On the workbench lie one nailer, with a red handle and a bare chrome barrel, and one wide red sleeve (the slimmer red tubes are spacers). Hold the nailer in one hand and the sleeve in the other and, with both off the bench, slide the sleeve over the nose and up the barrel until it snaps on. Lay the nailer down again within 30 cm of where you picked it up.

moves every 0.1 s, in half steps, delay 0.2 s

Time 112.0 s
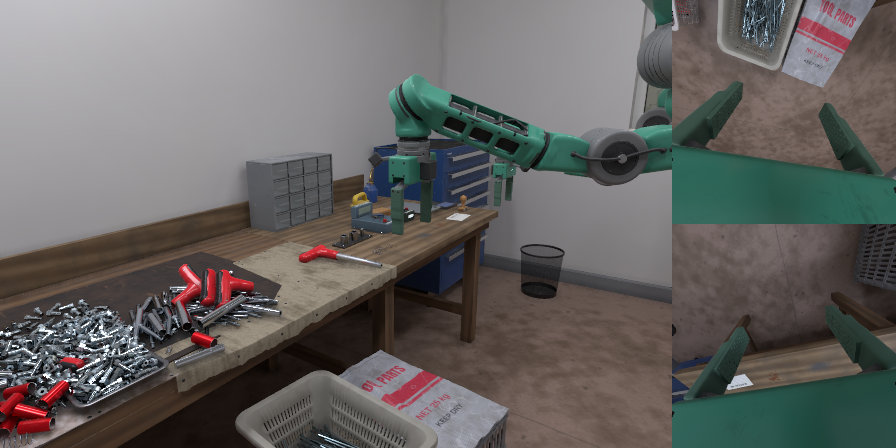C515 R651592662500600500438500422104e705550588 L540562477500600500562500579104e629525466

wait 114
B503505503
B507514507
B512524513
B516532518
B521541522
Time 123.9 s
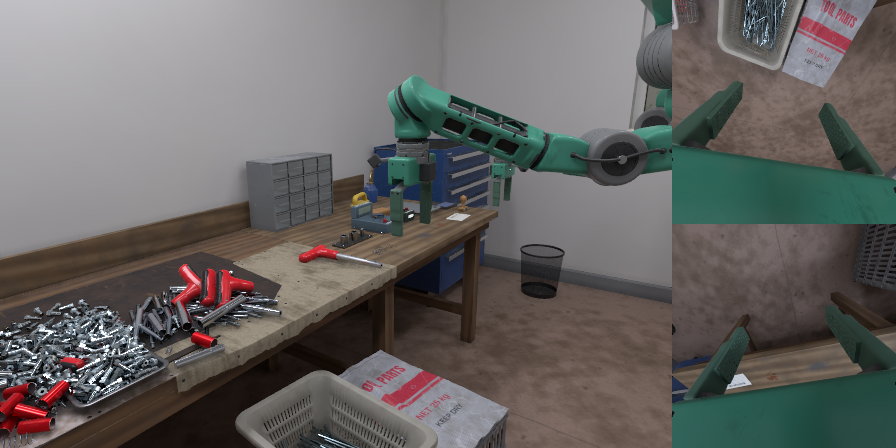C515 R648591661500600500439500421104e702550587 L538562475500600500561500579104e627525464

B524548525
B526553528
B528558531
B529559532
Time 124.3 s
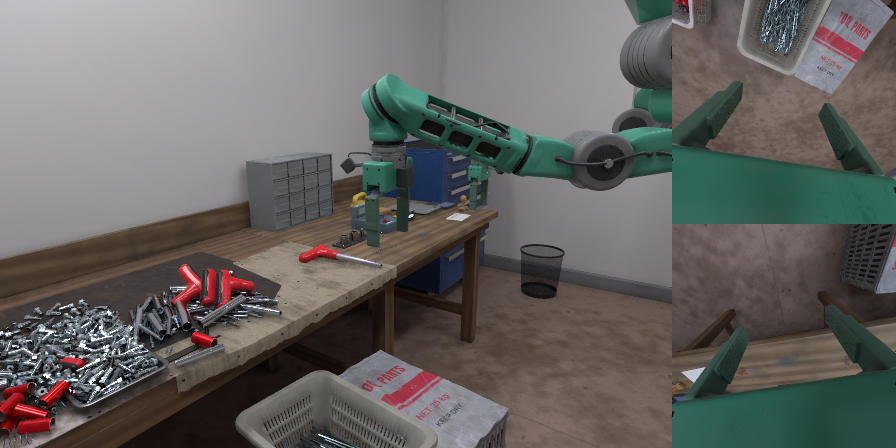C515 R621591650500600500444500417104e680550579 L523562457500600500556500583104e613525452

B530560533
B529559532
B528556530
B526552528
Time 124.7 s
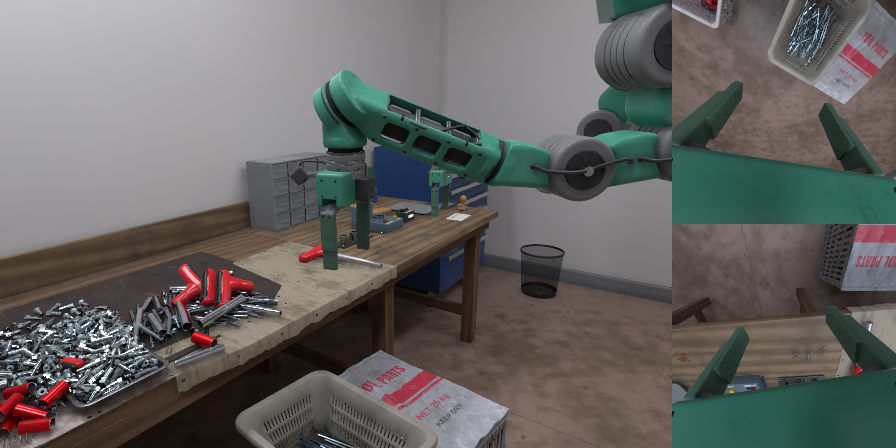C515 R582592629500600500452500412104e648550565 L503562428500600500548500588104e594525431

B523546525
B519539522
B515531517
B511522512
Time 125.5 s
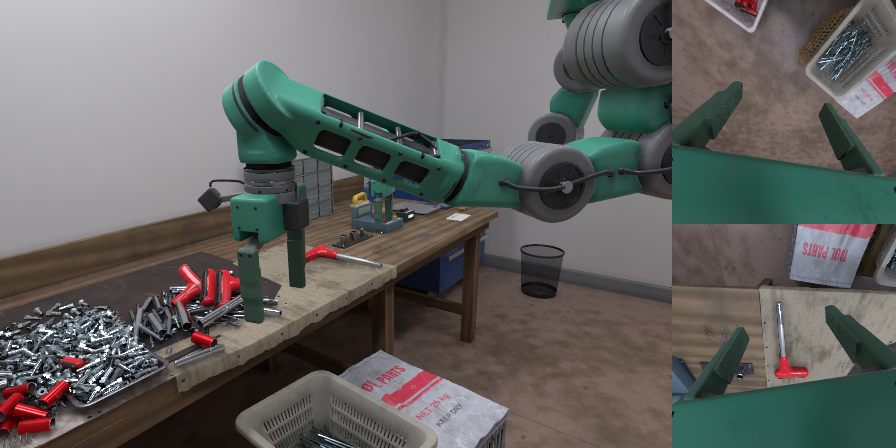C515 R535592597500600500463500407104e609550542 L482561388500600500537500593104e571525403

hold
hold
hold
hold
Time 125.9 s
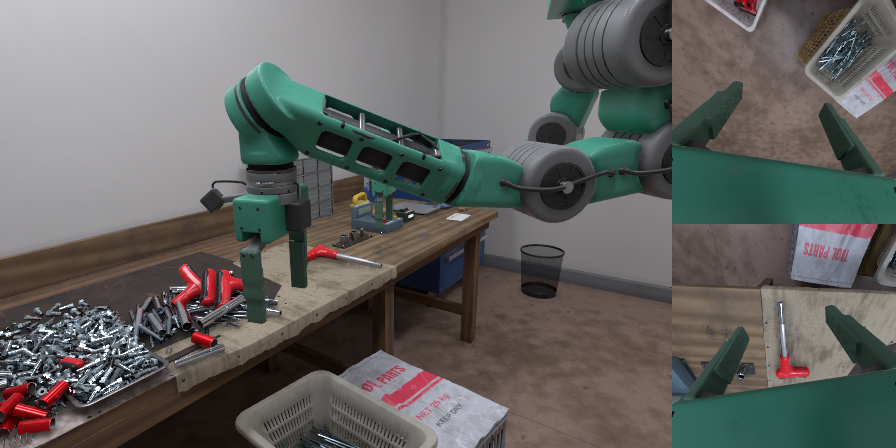C515 R536592598500600500463500407104e609550542 L482562388500600500537500593104e572525403

hold
hold
hold
R499498502500496500460 L497500505500500500460
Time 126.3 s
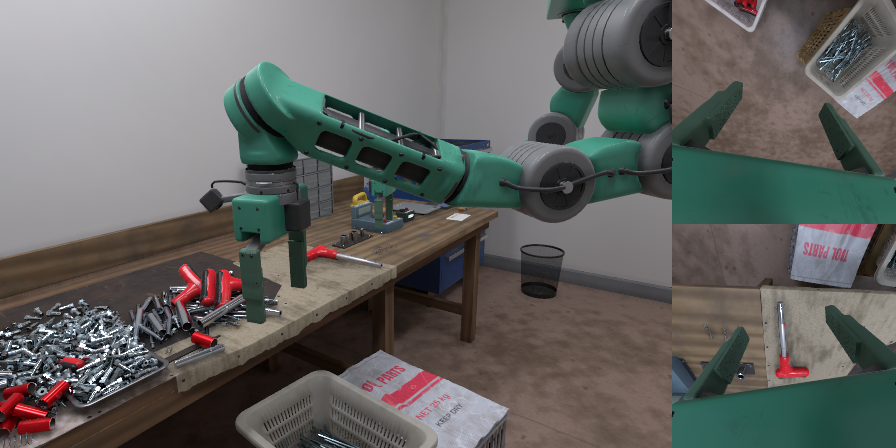C515 R536592598500600500463500407104e609550542 L482562388500600500537500593104e572525403

R496496504501490498460 L495500511500500500460
R489492508503482499460 L488498521501500503460
R486488511503474499500 L484498528
R485484513503466499500 L481498535503500504500
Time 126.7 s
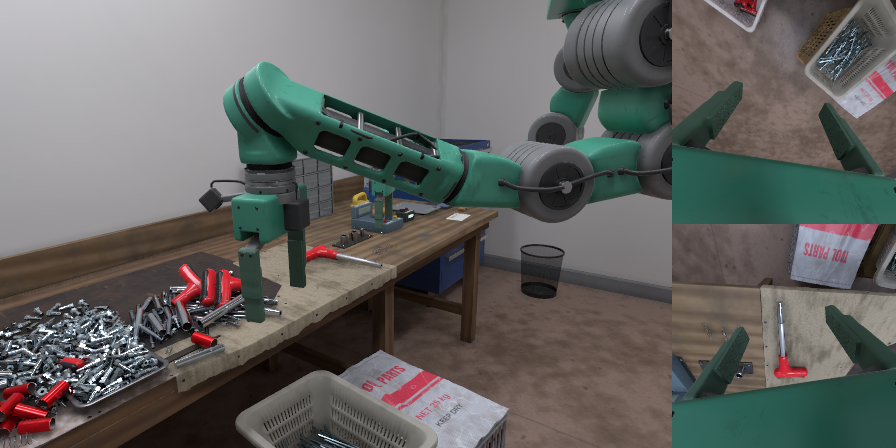C515 R536591598501600500466500406104e609550542 L482561389500600500537500593104e571525403

R482484514505462498460 L478498540502500505460
R480484514505460498465 L476498544502500505460
R480482514505460498500 L476498544502502505461
R479480516504460497500 L474496543
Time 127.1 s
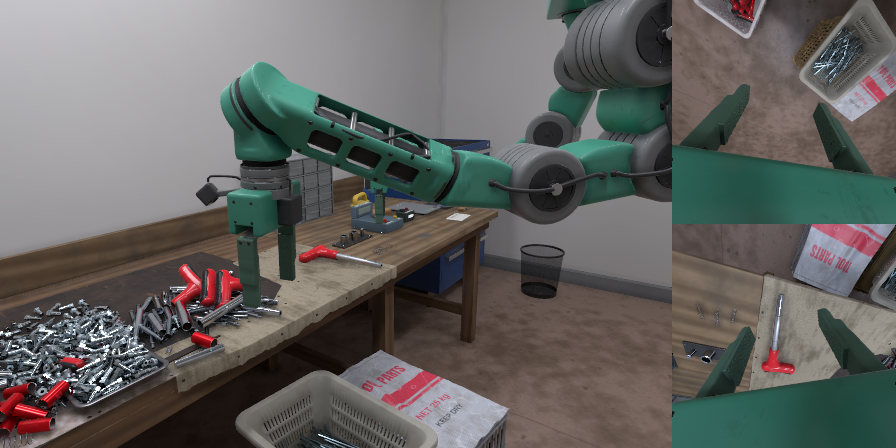C515 R533589600501600503487503401080e606547544 L478561396498600501537500593081e569526404

R479482516505460498500 L474498543502500505500
R479482516505458498500 L475498541502500505500
R481484515505458498500 L476498544504500506500
R481482515504460497500 L477498542
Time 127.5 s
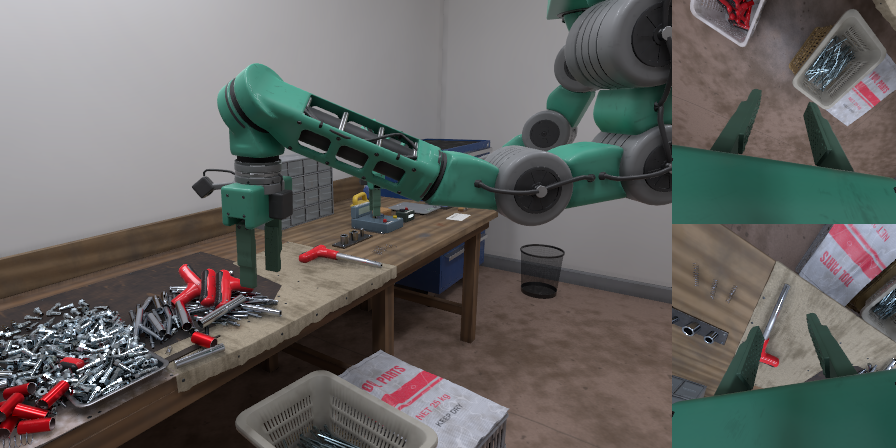C515 R528585604501600506515506401054e602544546 L473561404495600502537500593052e566527406

R480484514504462497500 L476496544502500505500
R480482514505460498500 L476496544502500505500
R480482514505460498500 L476498544502500505500
R481482515505460498500 L475498541502500505500
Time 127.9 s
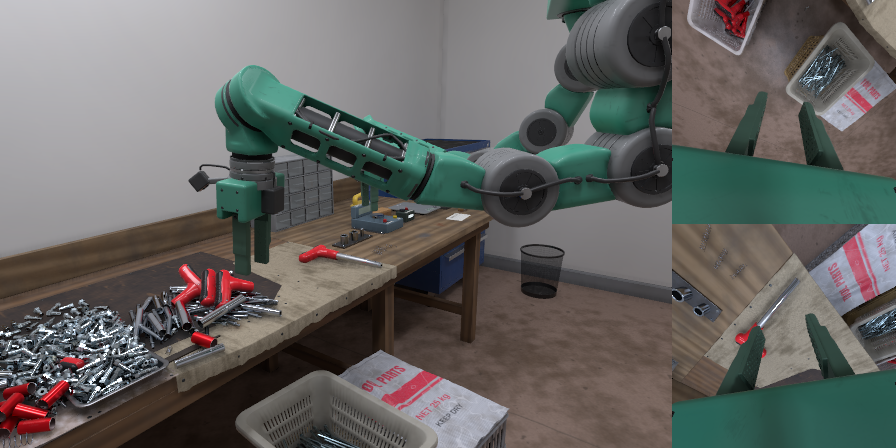C515 R525582606501600509541508409054e599541547 L468560413492600503537500593042e563528408

R479482516505460498500 L476496544504502506500
R479482516505458498500 L476496544
R480482514504460497500 L477498542503500504500
R480482514504460497500 L475498541502500505500
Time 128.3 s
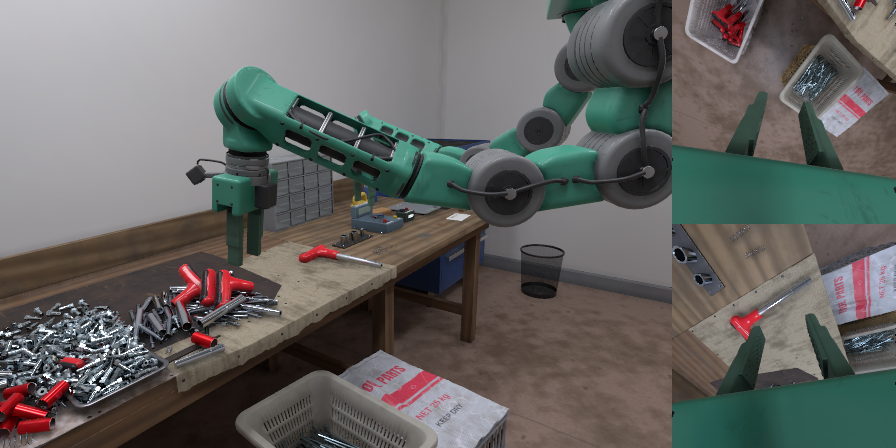C515 R520578609499599513565510425054e596538549 L463560421488599505537500593042e560528411

R478484514504460497500 L474496543502500505500
R480484514505460498500 L476496544502500505500
R480484514505460498500 L476496544502500505500
R479482516504460500500 L477498542502500505500
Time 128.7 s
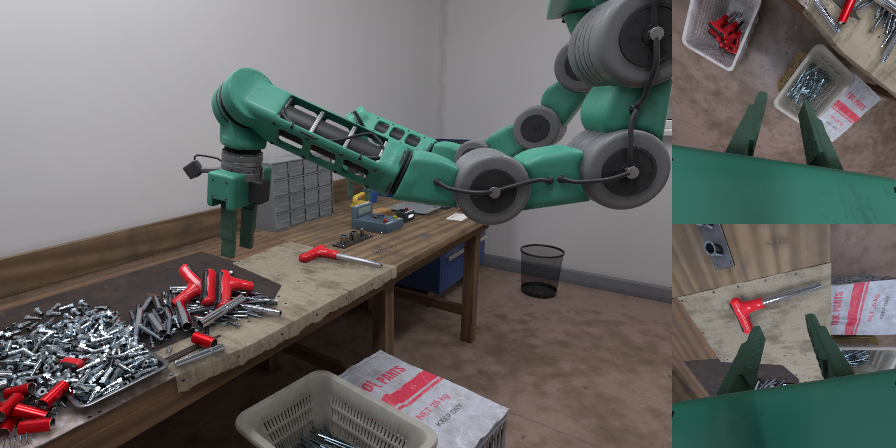C515 R516575612497599515584511446054e594535550 L459559430485599506538500593042e556528413

R477482515503460499500 L477498542504500504500
R480482514505460498500 L476498544504500506500
R478482514505460498500 L474496543
R478482514505460498500 L476498544502502505500
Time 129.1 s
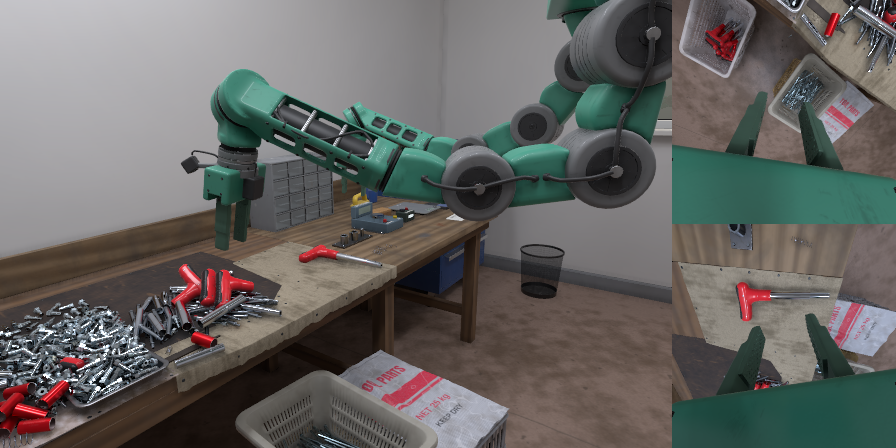C515 R512571615494598517595511472054e591532552 L454559438482598507538500593042e553527416

R480482514504460497500 L477496542502502505500
R480482514504460497500 L477496542502500505500
R480484514505460498500 L476496544502500505500
R478482514505460498500 L474498543502500505500
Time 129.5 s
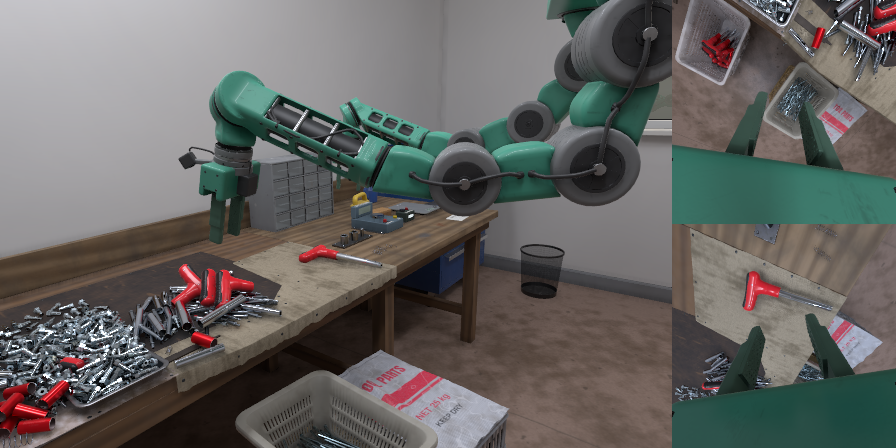C515 R508568618491598518600510499054e589528554 L449558447479597509538500592042e550526420

R478482514505460498500 L477498542502500505500
R478482514504460497500 L477496542502500505500
R478482514503460499500 L477498542503500504500
R479482512504460500500 L476496544504500504500
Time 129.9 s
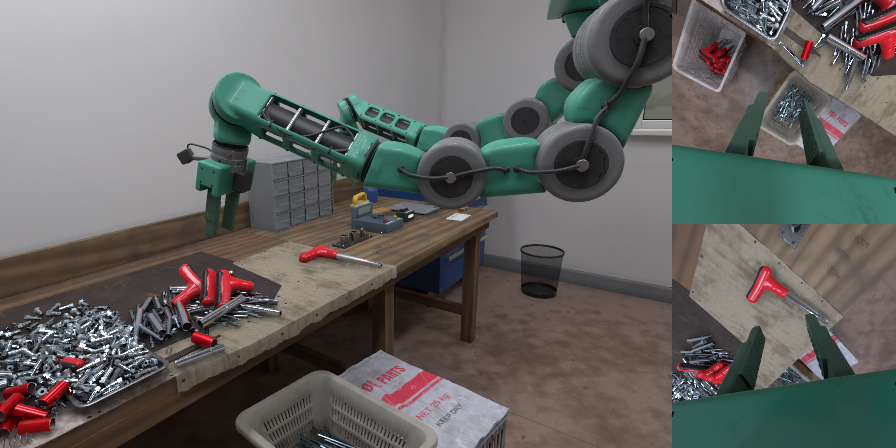C515 R503565621487598518596507527054e587524556 L444557455476597510538500592042e546524423

R480482513505460498500 L476496544504500506500
R479484512505460498500 L475496541
R478482514505460498500 L476498544502502505500
R478482514504460497500 L474496543502502505500
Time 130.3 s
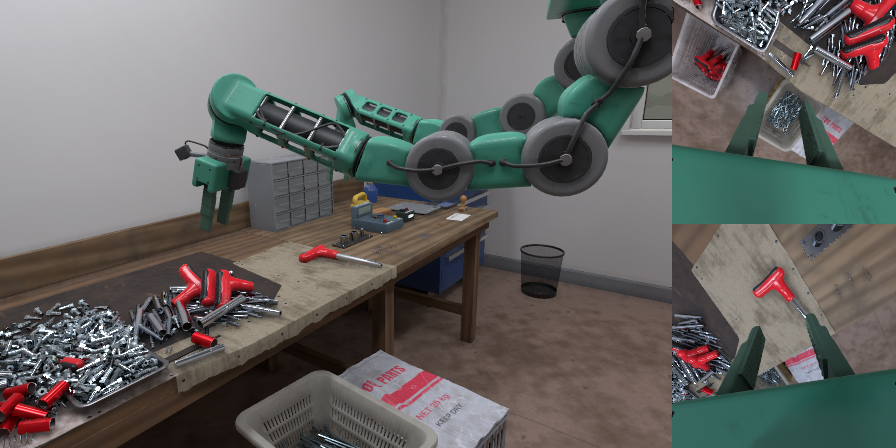C515 R499561623484597517585505553054e585519558 L439557464473596511538500593042e543522427

R480482513504460497500 L477498542502500505500
R481484511503464499500 L479496539502500505500
R485486508504470500500 L484498532503500504500
R490490506503478499500 L488498521
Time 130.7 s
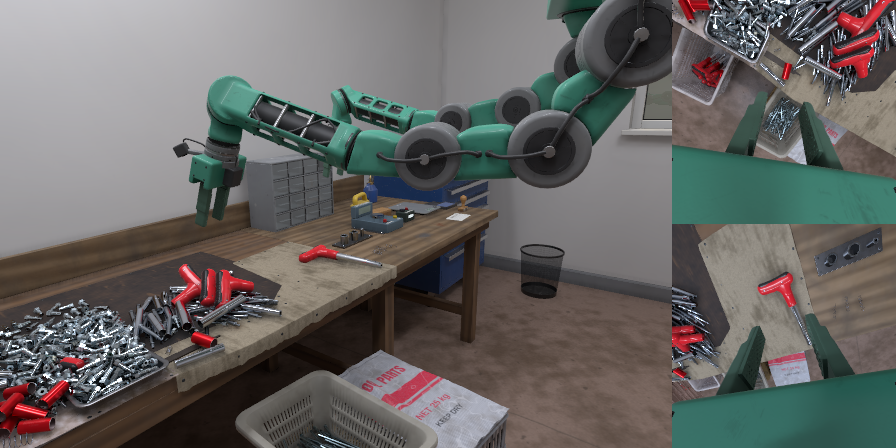C515 R495558626481597514567502574054e582511561 L435556472470595512539500592042e539518431

R494496504501486498500 L492498512501500503500
R496498503500494500500 L496498507
hold
hold
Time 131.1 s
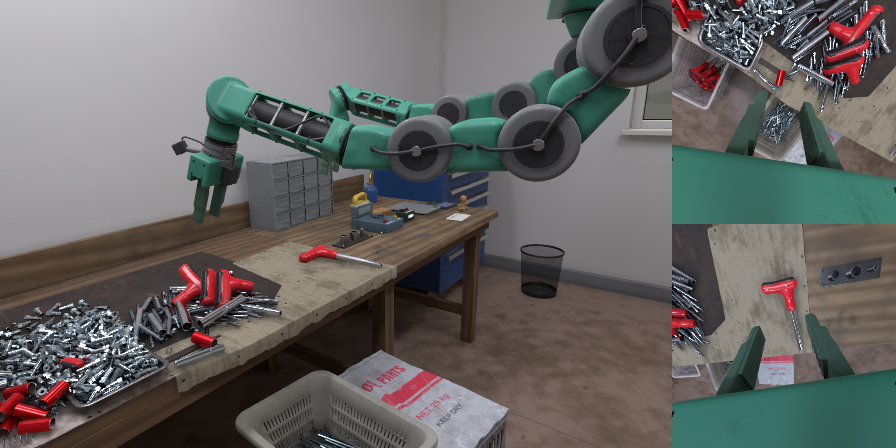C515 R493556627480597513554500584054e580506563 L432556477468594513539500592042e537516433

hold
L498500499
hold
hold
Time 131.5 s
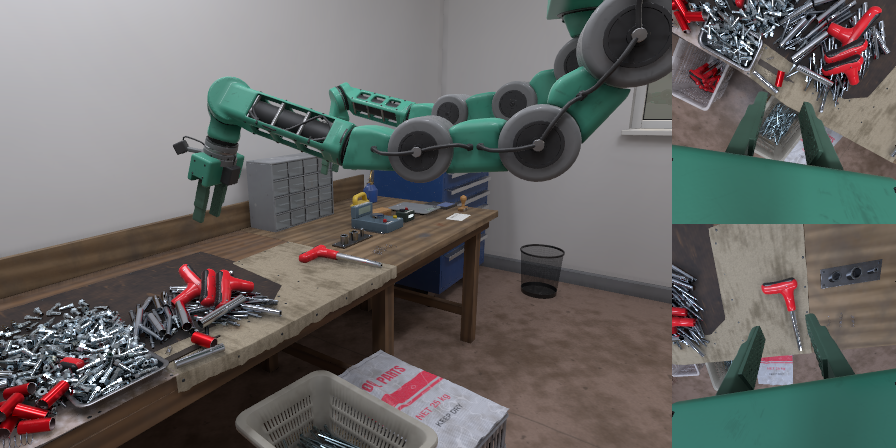C515 R492556627479597513553500585054e580507563 L432556478468594513539500592042e538516433

hold
hold
R500506500e500510500 L500506500e500506500
R500516500e500520500 L500516500e500516500
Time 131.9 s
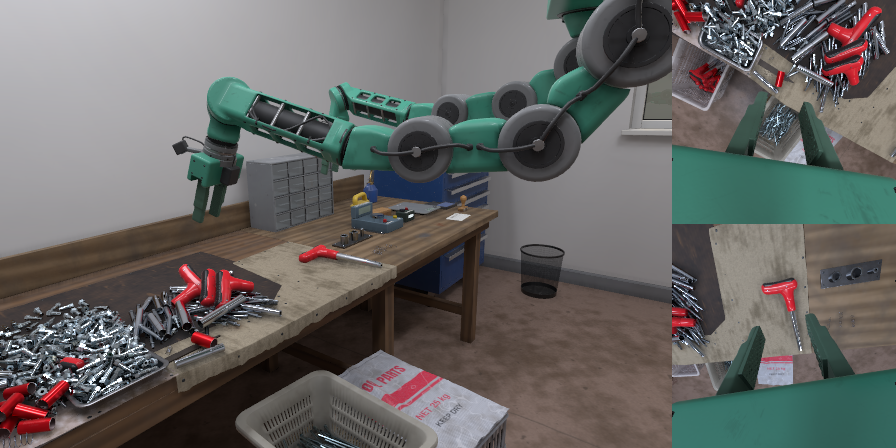C515 R492556627479597513553500584054e580507563 L432556477468594513539500592042e537516433

R500530500e500530500 L502530501e500528500
R500538500e500538500 L500538500e500538500
R500546500e500548500 L500546500e500546500
R500554500e501554498 L500554500e500552500
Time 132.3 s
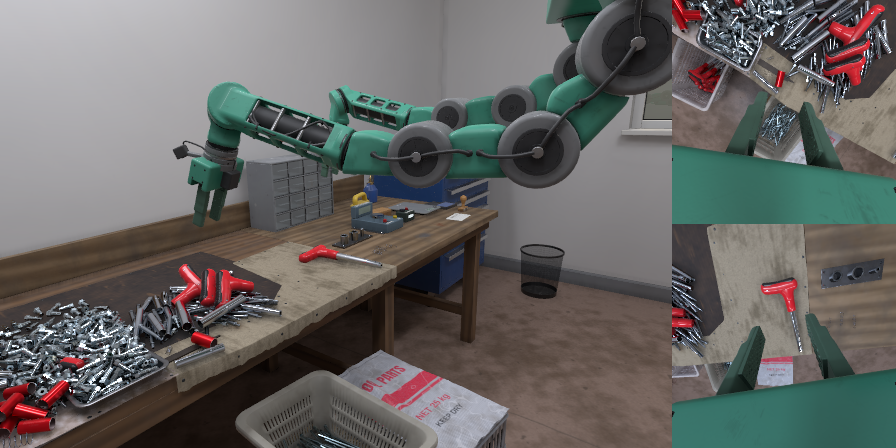C515 R492559627479597513553500584054e580510563 L432559477468594513539500592042e538519433

R500562500e501556498 L500562500e501556498
R500560500e501552498 L500560500e501554498
R500554500e501550498 L500554500e500550500
R500546500e501548498 L500546500e500548500
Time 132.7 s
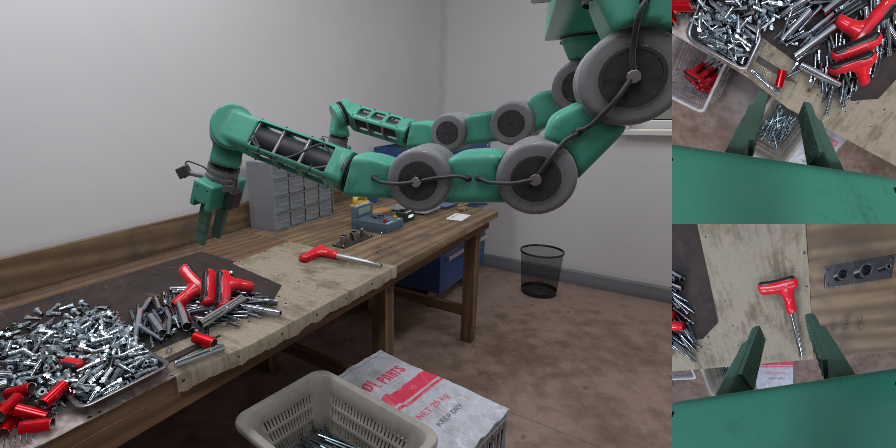C515 R492569627479597513553500584054e580520563 L432570478468594513539500592042e538529433

R500546500e500548500 L500546500e500548500
R500548500e500548500 L500548500e500548500
R500546500e500546500 L500546500e500546500
R500544500e500546500 L500544500e500546500
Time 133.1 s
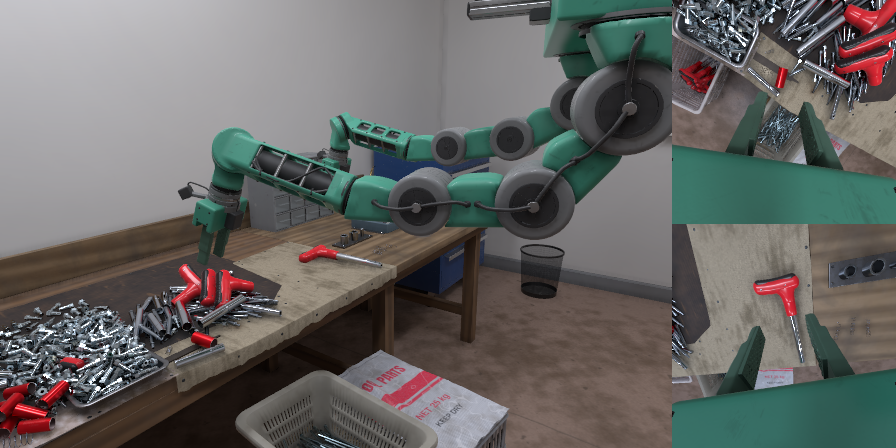C515 R492579627479597513553500584054e581530563 L432580478468594513539500592042e538539433

R500546500e501546498 L500546500e500548500
R500546500e501544498 L500546500e500544500
R500542500e500542500 L500542500e500542500
R500542500e500544500 L500540500e500542500
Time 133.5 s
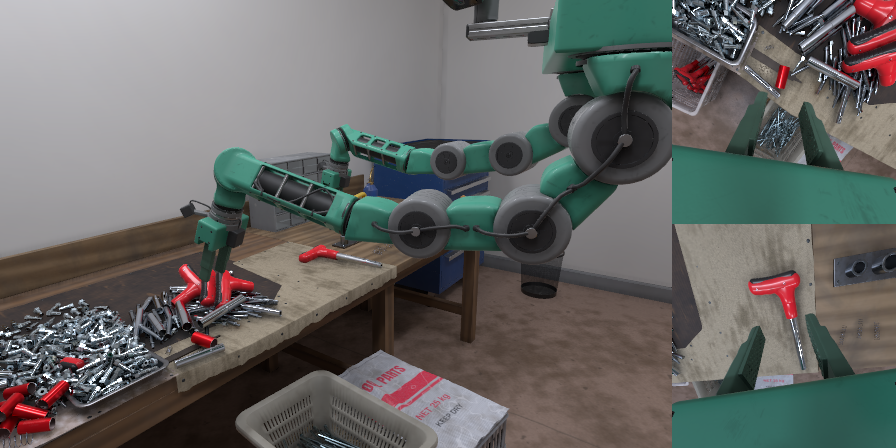C515 R492589627479597513553500584054e581539563 L432589478468594513539500592042e538548433

R500540500e500544500 L500540500e500544500
R500542500e500544500 L500544500e500544500
R500544500e500544500 L500546500e500544500
R500544500e500544500 L500542500e500544500
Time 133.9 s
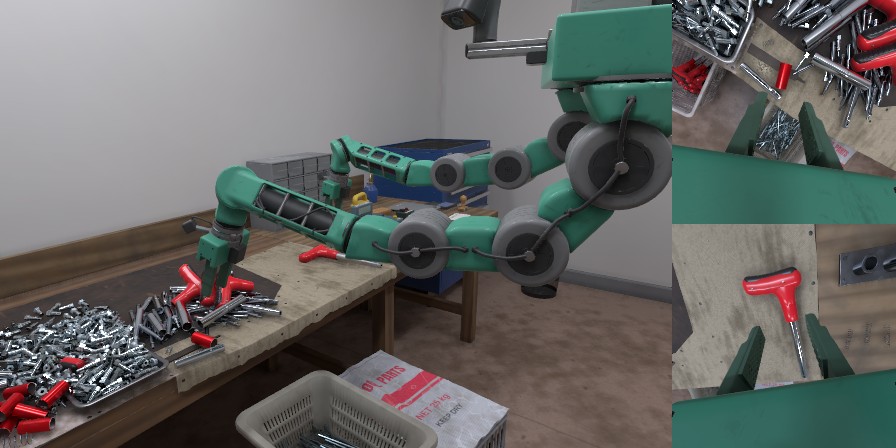C515 R492597627479597513554500584054e581548563 L432598478468594513539500592042e538557433

R500546500e501544498 L500542500e500544500
R500542500e500542500 L500542500e500542500
R500542500e500542500 L500544500e500542500
R500538500e500542500 L500538500e500540500
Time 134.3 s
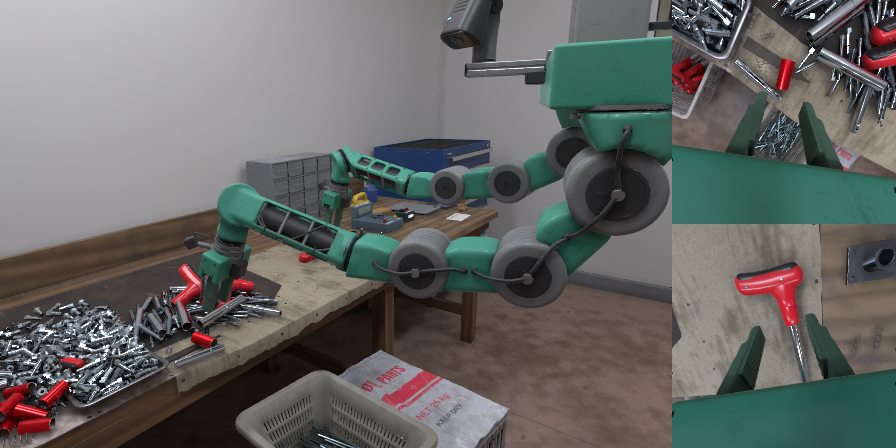C515 R492606627479597513553500584054e581556563 L432606477468594513539500592042e538565433

R500534500e500540500 L500534500e498540499
R500526500e500534500 L500526500e497532501
R500514500 L500514500e498520499
hold
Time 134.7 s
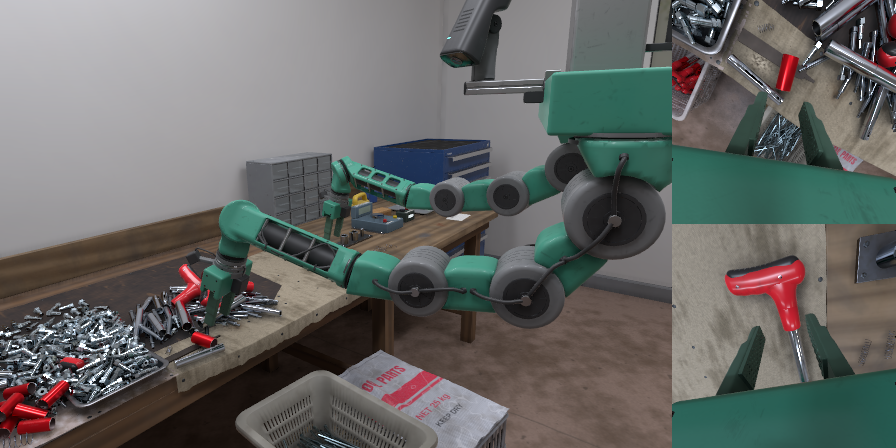C515 R492614627479597513554500584054e581565563 L432614477468594513539500592042e538574433

hold
hold
hold
R500502500
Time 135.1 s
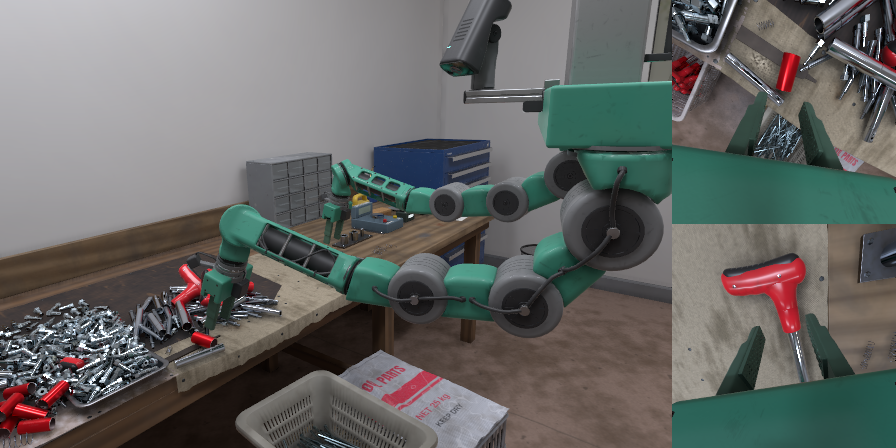C515 R492615627479597513553500584054e580567563 L432616477468594513539500592042e538576433

hold
hold
hold
hold
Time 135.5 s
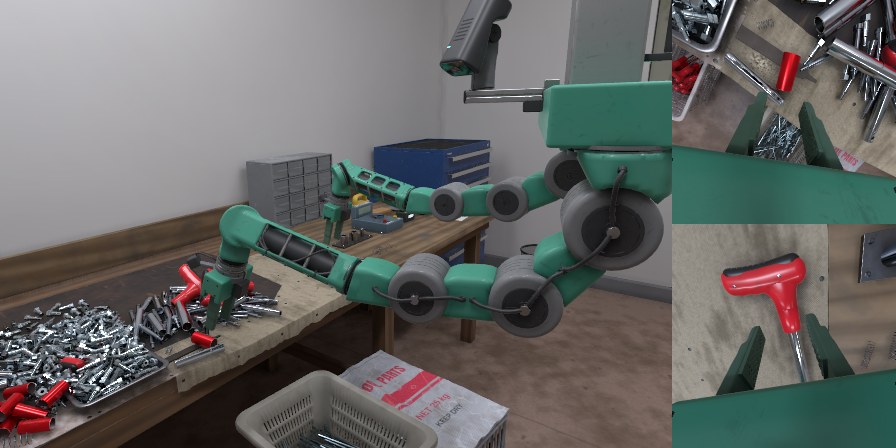C515 R492615627479597513553500584054e580567563 L432616477468594513539500592042e538576433

hold
hold
hold
hold
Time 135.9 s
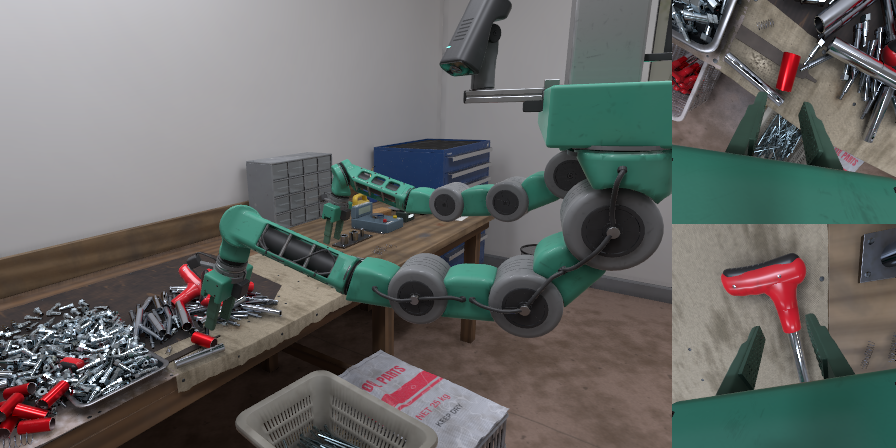C515 R492615627479597513554500584054e580567563 L432616477468594513539500592042e538576433

hold
hold
hold
hold
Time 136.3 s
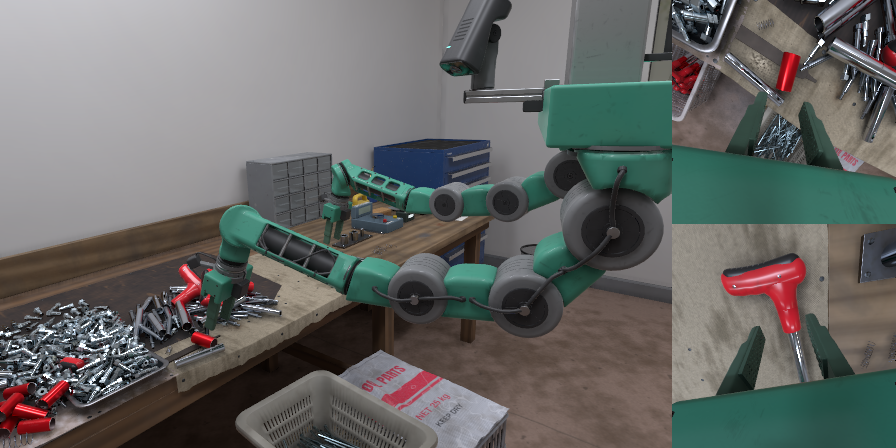C515 R492616627479597513553500584054e580567563 L432616477468594513539500592042e538576433

hold
hold
hold
hold
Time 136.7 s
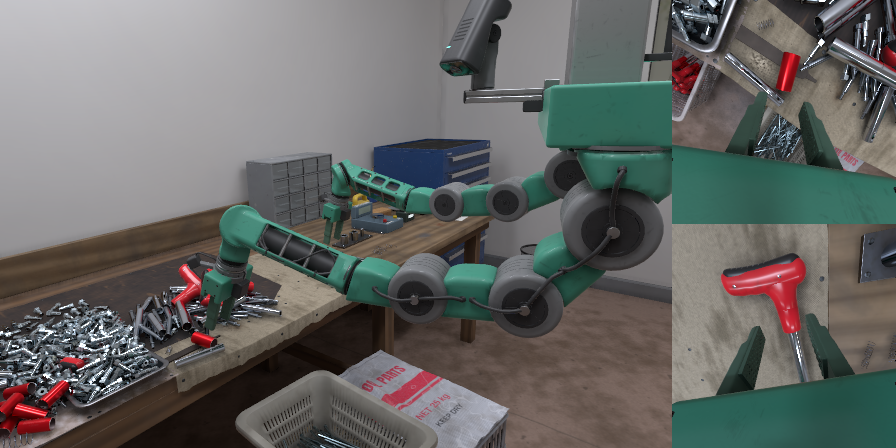C515 R492616627479597513553500584054e580567563 L432616477468594513539500592042e538576433

hold
hold
hold
hold
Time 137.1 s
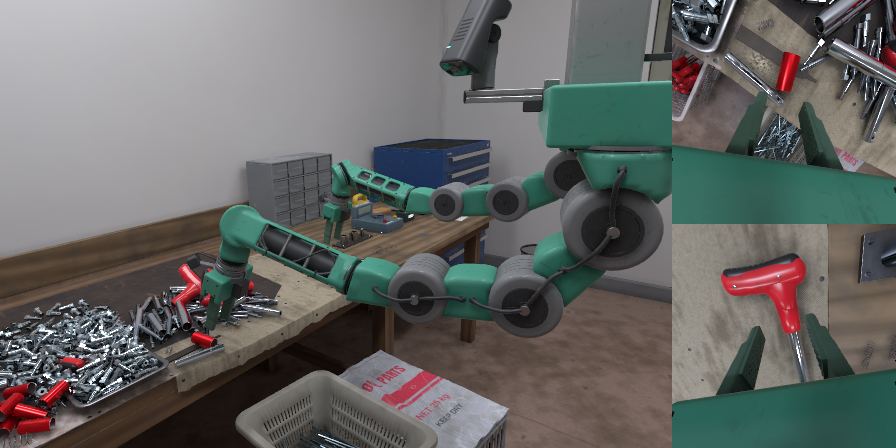C515 R492616627479597513553500584054e580567563 L432616477468594513539500592042e538576433

hold
hold
hold
hold
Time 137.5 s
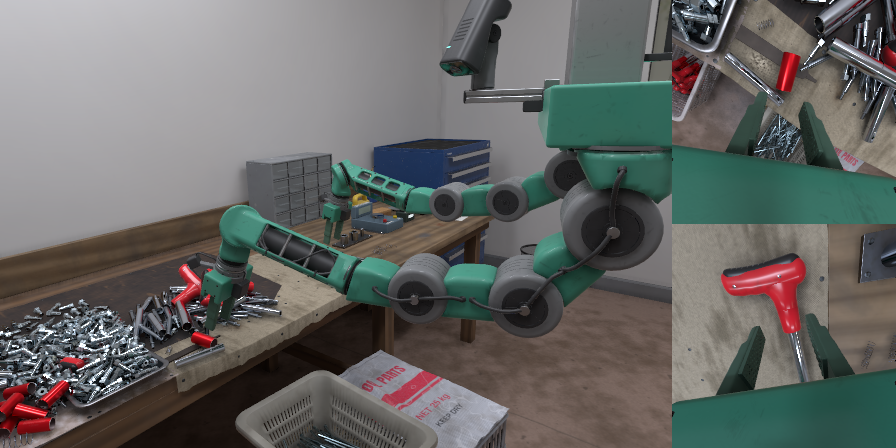C515 R492616627479597513553500584054e580567563 L432616477468594513539500592042e538576433

hold
hold
hold
hold
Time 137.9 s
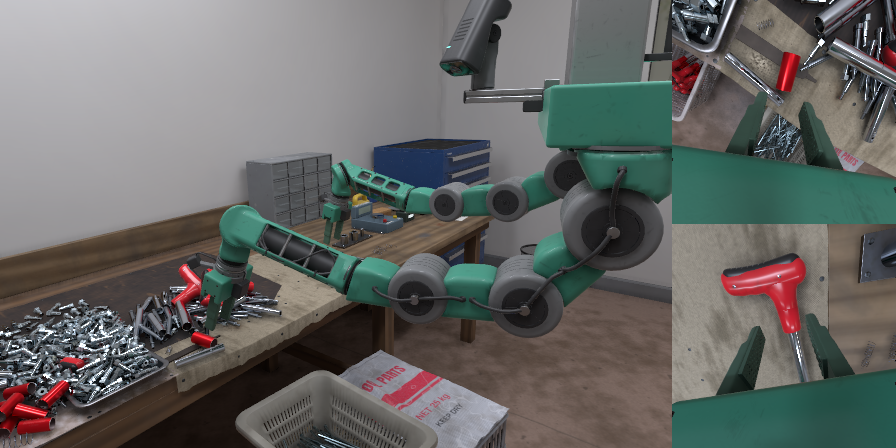C515 R492616627479597513553500584054e580567563 L432616477468594513539500592042e538576433

hold
hold
hold
hold
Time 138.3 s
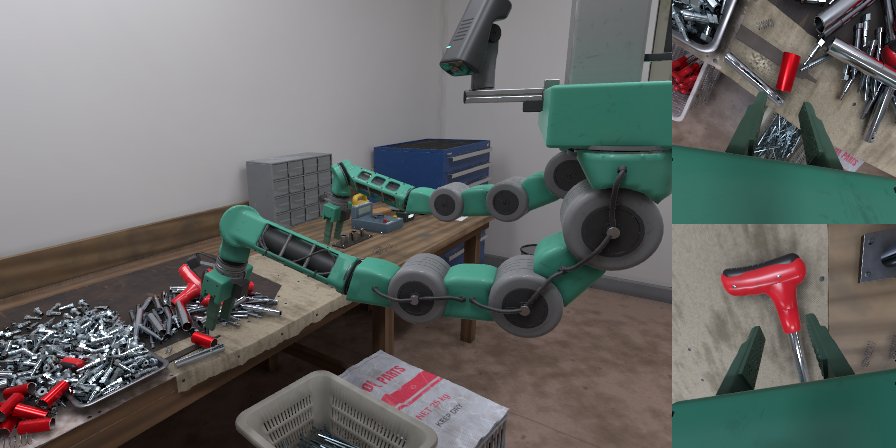C515 R492616627479597513553500584054e580567563 L432616477468594513539500592042e538576433

hold
hold
hold
hold
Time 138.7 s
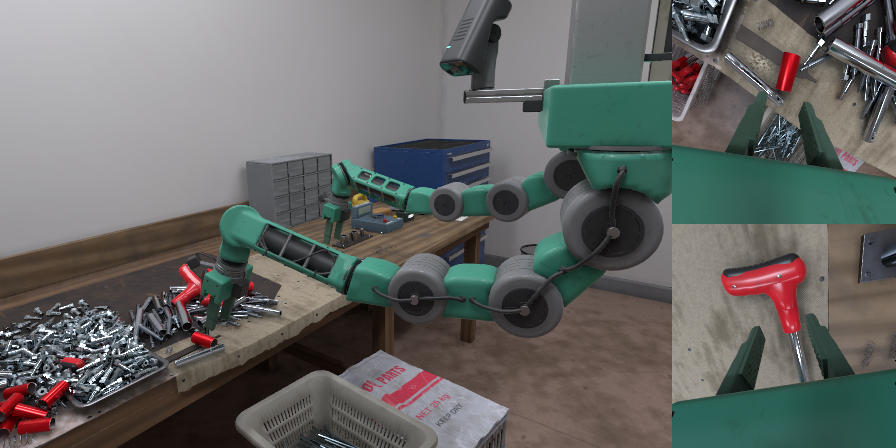C515 R492616627479597513553500584054e580567563 L432616477468594513539500592042e538576433

hold
hold
hold
hold
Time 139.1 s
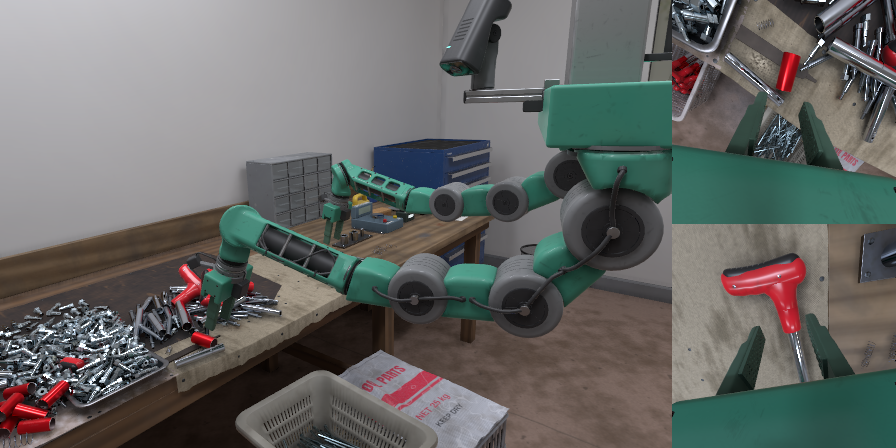C515 R492616627479597513553500584054e580567563 L432616477468594513539500592042e538576433

hold
hold
hold
hold
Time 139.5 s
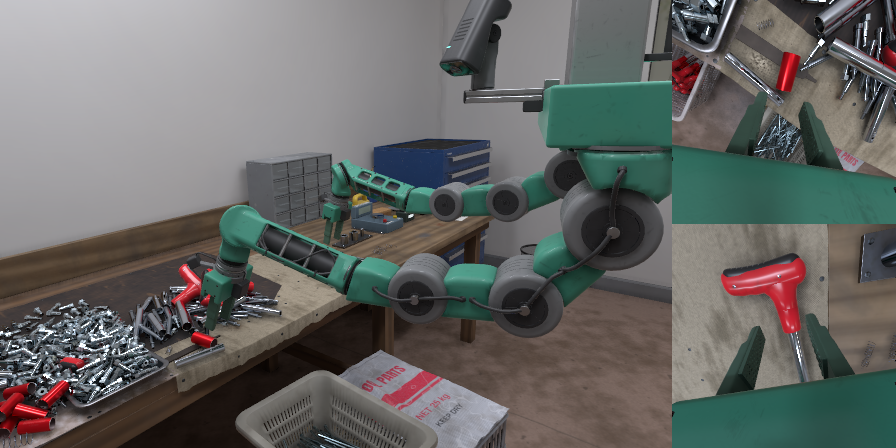C515 R492616627479597513553500584054e580567563 L432616477468594513539500592042e538576433

hold
hold
hold
hold
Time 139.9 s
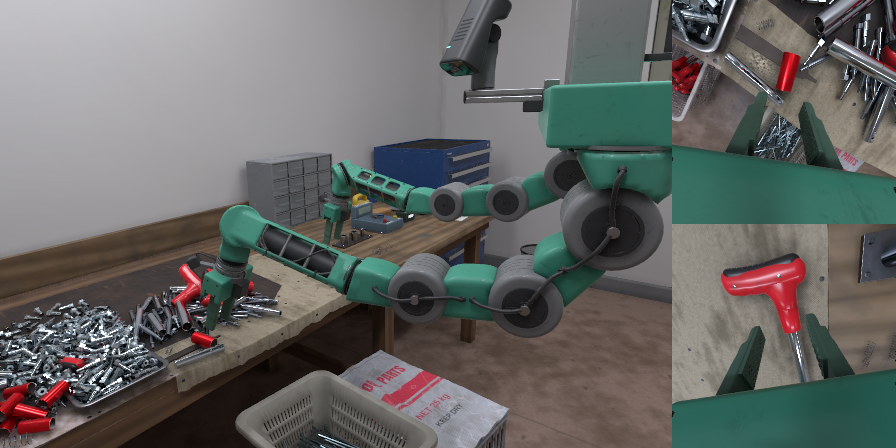C515 R492616627479597513553500584054e580567563 L432616477468594513539500592042e538576433

hold
hold
hold
hold
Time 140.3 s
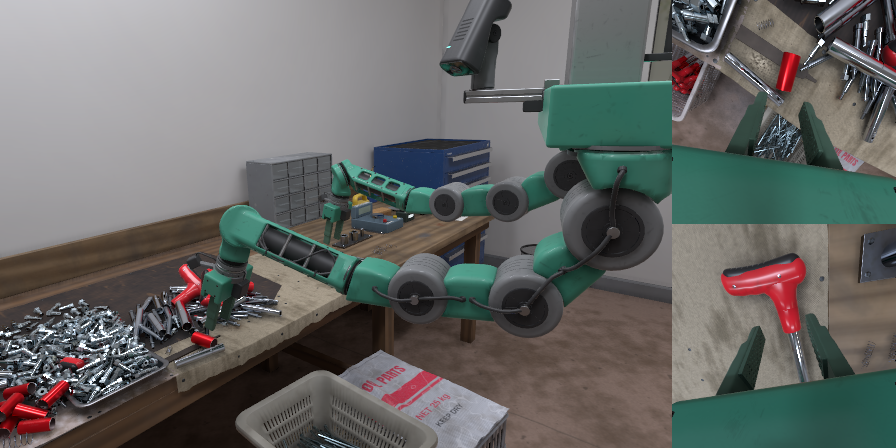C515 R492616627479597513553500584054e580567563 L432616477468594513539500592042e538576433

hold
hold
hold
hold
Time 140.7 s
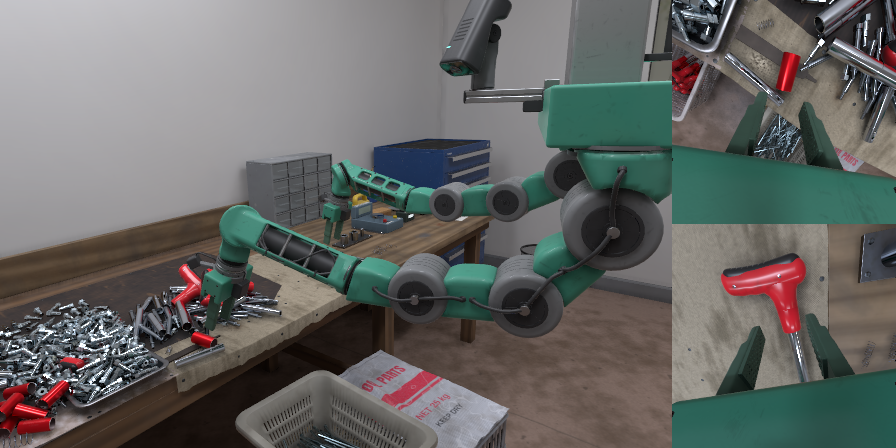C515 R492616627479597513553500584054e580567563 L432616477468594513539500592042e538576433

hold
hold
hold
hold
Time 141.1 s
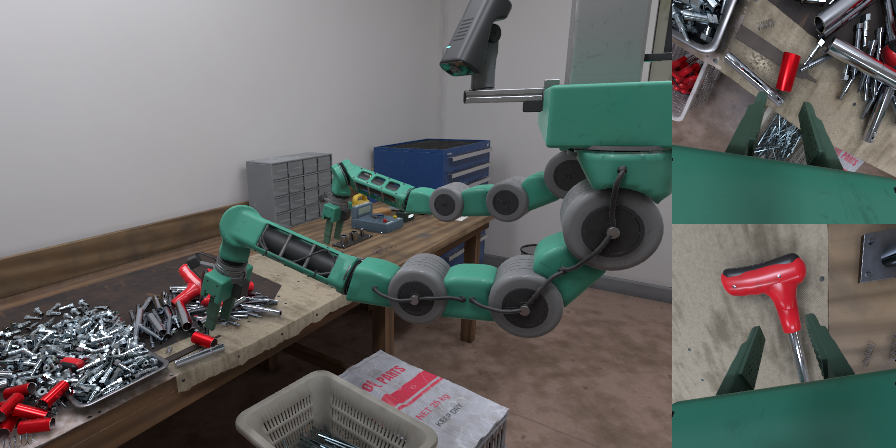C515 R492616627479597513553500584054e580567563 L432616477468594513539500592042e538576433

hold
hold
hold
hold
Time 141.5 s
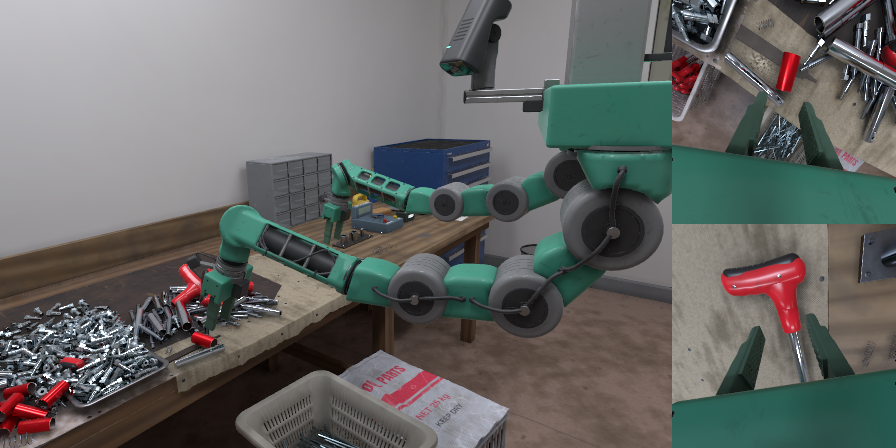C515 R492616627479597513553500584054e580567563 L432616477468594513539500592042e538576433

hold
hold
hold
hold
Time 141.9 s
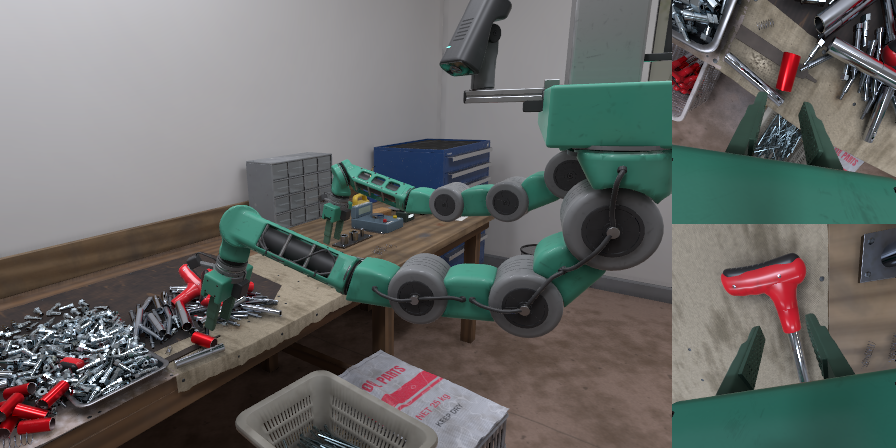C515 R492616627479597513553500584054e580567563 L432616477468594513539500592042e538576433

hold
hold
hold
hold
